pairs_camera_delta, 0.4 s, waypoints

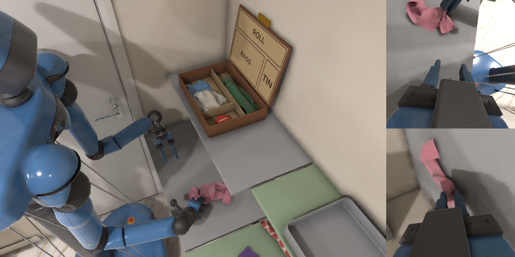R 38 345 1241, 39 -14 91, -24 94 25, 21. L -112 152 1336, 35 92 16, -91 37 -19, 49. Base. Camera 1196, -5 -65 -75

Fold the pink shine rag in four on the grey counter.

R: grip=-20 | L: position x=+0 y=+0 z=+0 | base forward=+0 left=+0 turn_left=+0.0
